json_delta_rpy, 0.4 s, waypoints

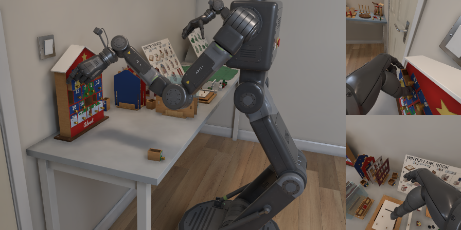R 383 -461 337, 0 50 -86, 100 0 0, 96, tips 15 -12 123, 21 106 124, 4 106 125, -13 107 122, -28 104 102. L 613 339 247, 73 -1 -69, 0 -100 1, 34, tips 15 -13 125, 15 -79 126, 6 -45 63, -10 -43 55, -22 -42 51. Base. Camera -179 1388 587, 32 -88 -35, -94 -35 3

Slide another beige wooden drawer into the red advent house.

{"right": {"position": {"x": -0.5, "y": 0.1, "z": 0.2}}, "left": {"position": {"x": -21.5, "y": -6.1, "z": -7.3}, "rotation": {"roll": 0.0, "pitch": -0.1, "yaw": 0.0}, "grip": 0.40, "thumb": {"thumb_x": 0.0, "thumb_y": 3.0, "thumb_z": 0.0}, "index": {"index_x": 0.0, "index_y": -4.1, "index_z": 0.0}, "middle": {"middle_x": 0.0, "middle_y": 1.2, "middle_z": 7.5}, "ring": {"ring_x": 0.0, "ring_y": 2.3, "ring_z": 6.0}, "little": {"little_x": 0.5, "little_y": 2.3, "little_z": 4.8}}, "base": {"forward": 0.1, "left": 0.0, "turn_left": 0.0}}
